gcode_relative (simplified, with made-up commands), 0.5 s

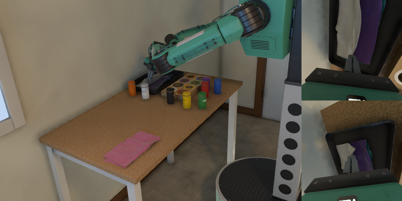R 729 -68 67, 36 -1 -93, -93 1 -36, 2. L 719 98 69, 36 1 -93, -93 1 -36, 2. Base. Camera -386 1547 779, 55 -72 -43, -81 -58 -8

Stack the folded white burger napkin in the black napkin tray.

T1 G91 G1 X-21.8 Y0.2 Z-15.0 A0.2 B-2.4 C0.0 S0.0
T2 G91 G1 X-25.0 Y0.0 Z-19.8 A0.0 B-2.5 C0.0 S0.0
